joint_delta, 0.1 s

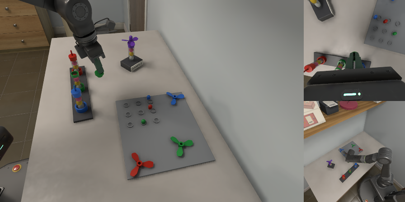R joints -45 33 88 -2 49 11, 475 316 144, 14 10 -98, 59 -81 0, 5. Torso joints 400. Base. Camera 670 -244 573, 1 69 -72, 100 4 5

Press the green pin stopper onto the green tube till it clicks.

R443462555490487563495 B500500500
